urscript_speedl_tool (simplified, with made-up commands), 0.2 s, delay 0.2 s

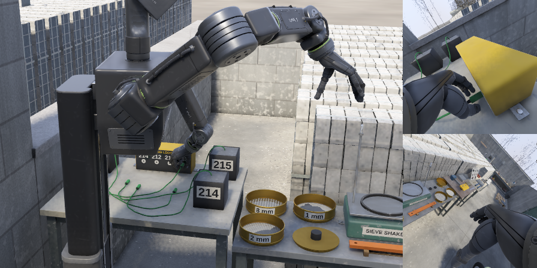R 341 330 1269, 0 100 0, 100 0 -4, 81, tips 13 -10 103, 18 89 104, 3 90 105, -11 90 102, -24 88 86. L -71 821 2003, 5 96 27, 98 0 -19, 25, tips 13 -21 104, 20 -58 105, 5 -59 105, -8 -34 54, -18 -33 49. Base. Camera 867, 0 32 95, 100 -1 0

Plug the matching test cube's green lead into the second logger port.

right: speedl(in_tool([0.000, 0.000, 0.000, 0.00, 0.00, 0.00]), a=5)
right: rq_move(0)
right: set_thumb([0.000, 0.000, 0.000])
right: set_index([0.000, 0.000, 0.000])
right: set_middle([0.000, 0.000, 0.000])
right: set_ring([0.000, 0.000, 0.000])
right: set_little([0.000, 0.000, 0.000])
left: speedl(in_tool([0.000, 0.000, 0.000, 0.00, 0.00, 0.00]), a=5)
left: rq_move(178)
left: set_thumb([0.000, 0.000, 0.000])
left: set_index([0.000, 0.000, 0.000])
left: set_middle([0.000, 0.000, 0.000])
left: set_ring([0.000, 0.000, 0.000])
left: set_little([0.000, 0.000, 0.000])
set_base([0.000, 0.000, 0.00])
